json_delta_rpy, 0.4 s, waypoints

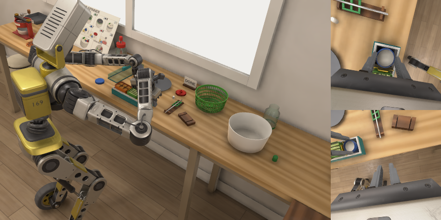R 436 -229 154, 35 10 -93, 29 -96 0, 18. L 503 -57 68, 10 -35 -93, -96 -29 0, 48. Base. Camera -325 -1254 1081, 51 62 -60, 81 -59 8

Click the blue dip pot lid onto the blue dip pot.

{"right": {"position": {"x": 0.3, "y": 0.2, "z": 0.2}, "rotation": {"roll": 0.3, "pitch": -0.4, "yaw": -0.1}}, "left": {"position": {"x": 0.1, "y": 0.1, "z": 1.3}, "rotation": {"roll": -0.3, "pitch": -0.5, "yaw": 0.6}, "grip": 0.62}, "base": {"forward": 0.1, "left": -0.1, "turn_left": 0.0}}
